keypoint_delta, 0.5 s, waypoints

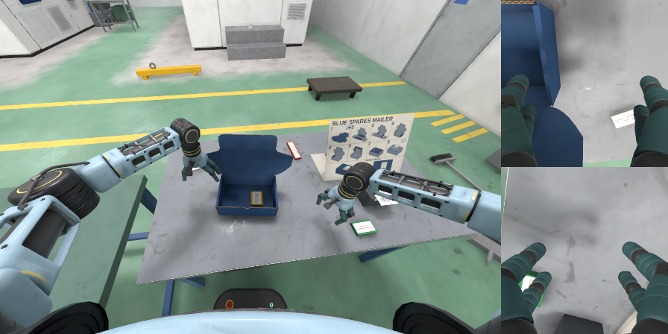R 317 614 293, -1 100 0, -51 -1 86, 79, tips 19 -48 131, 19 47 131, -19 48 131, -19 -47 131. L -200 545 412, 0 100 0, -100 0 3, 112, tips 19 66 131, 19 -66 131, -19 -66 131, -19 67 131. Base. Head 0 50. Camera 705, 0 77 64, 100 0 0

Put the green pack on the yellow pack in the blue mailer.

R628528455468498483538500518t500500500i500501500m500500500r500499500 L500500500t500500500i500500500m500500500r500500500
